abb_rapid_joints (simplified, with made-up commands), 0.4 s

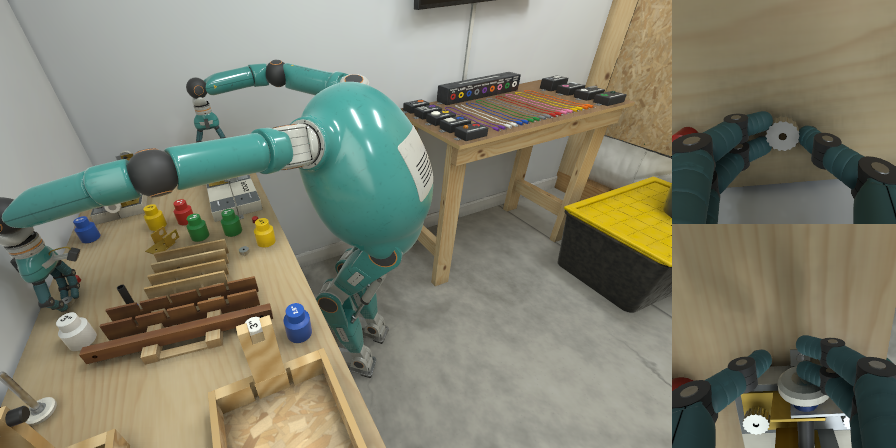R joints 121 36 -85 62 -78 87 7, 612 -45 923, 2 -1 -100, -71 -70 -1, 19, tips 0 -19 146, 12 18 147, -12 18 146. L joints 100 95 -99 47 -62 79 97, 455 697 879, 0 0 -100, -59 81 0, 20, tips 0 20 146, 12 -17 147, -12 -17 147. Torso joints 401. Base. Camera -387 948 1443, 36 -73 -57, -92 -40 -7
T_ROB_R: MoveAbsJ [121.3,36.1,-85.2,62.2,-78.2,87.4,7.1], v10, fine, tool0;
T_ROB_R: g_MoveTo 19.5;
T_ROB_R: Set_thumb [0.0,-18.8,145.6];
T_ROB_R: Set_index [11.5,17.8,146.5];
T_ROB_R: Set_middle [-11.5,17.6,146.2];
T_ROB_L: MoveAbsJ [99.9,95.0,-99.2,46.8,-62.0,79.0,96.5], v10, fine, tool0;
T_ROB_L: g_MoveTo 20.1;
T_ROB_L: Set_thumb [0.0,19.9,145.6];
T_ROB_L: Set_index [11.5,-17.3,146.6];
T_ROB_L: Set_middle [-11.5,-17.3,147.0];
Set_torso [400.9];
Set_base [0.0,0.0,0.0];

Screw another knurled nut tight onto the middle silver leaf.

T_ROB_R: MoveAbsJ [121.4,36.0,-85.2,62.2,-78.2,87.4,7.3], v10, fine, tool0;
T_ROB_R: g_MoveTo 19.9;
T_ROB_R: Set_thumb [0.0,-19.1,145.8];
T_ROB_R: Set_index [11.5,18.4,147.0];
T_ROB_R: Set_middle [-11.5,17.2,146.0];
T_ROB_L: g_MoveTo 2.7;
T_ROB_L: Set_thumb [0.0,8.9,141.6];
T_ROB_L: Set_index [11.5,-11.4,144.5];
T_ROB_L: Set_middle [-11.5,-10.3,144.0];
Set_base [-0.1,0.0,0.0];
